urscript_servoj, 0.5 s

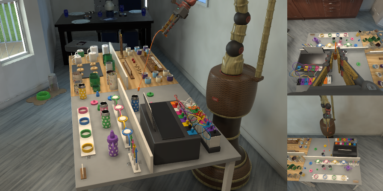R joints 4 -9 17 89 -20 48 -151, 641 -112 637, 57 -29 -77, -42 -91 3, 11. Torso joints 287. Base. Camera 1839 1162 1102, -55 -69 -47, -78 63 -1
servoj([0.0722, -0.1610, 0.2914, 1.5504, -0.3413, 0.8320, -2.6351])
rq_move(233)
set_torso([0.287])
set_base([0.000, 0.000, 0.0000])

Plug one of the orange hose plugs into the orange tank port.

servoj([-0.2397, -0.1959, 0.5135, 1.5588, -1.1149, 0.6519, -1.7558])
rq_move(254)
set_base([0.000, 0.000, -0.0001])
